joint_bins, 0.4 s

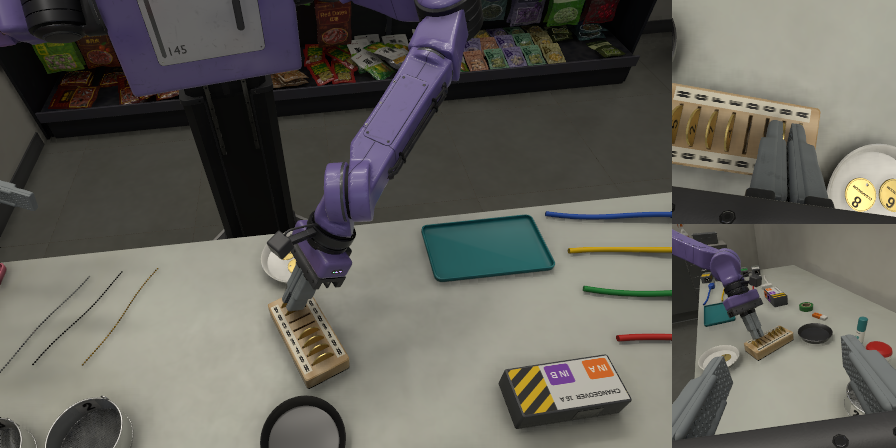R joints 131 97 44 110 -3 -55 102, 498 -299 249, 46 87 -18, 89 -45 12, 94. L joints 96 31 65 82 104 52 -51, 587 53 61, 12 -48 -87, -97 -24 0, 6. Torso joints 722. Camera 1004 46 692, -65 12 -75, 24 97 -5

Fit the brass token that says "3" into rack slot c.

128 128 128 128 128 128 128 255 125 127 128 127 128 126 128 21 128
